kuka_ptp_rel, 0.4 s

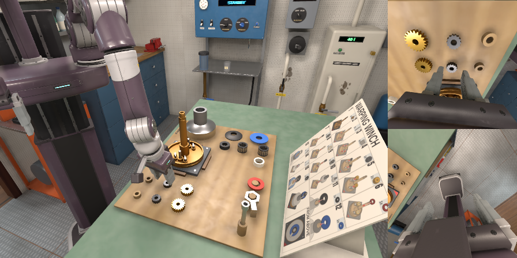R joints -23 12 19 120 0 29 23, 343 -68 292, 0 0 -100, 0 -100 0, 94. L joints 4 51 41 72 -33 26 145, 421 268 54, -13 23 -96, -88 -48 0, 41. Torso joints 918. Base. Camera 910 112 548, -74 41 -53, 50 87 -3

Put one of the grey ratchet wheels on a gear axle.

R: PTP_REL {A1 -0.02, A2 0.04, A3 -0.02, A4 -0.05, A5 -0.01, A6 0.05, A7 0.03}
L: PTP_REL {A1 -0.10, A2 1.67, A3 -0.05, A4 -1.44, A5 -0.12, A6 -0.13, A7 0.25}
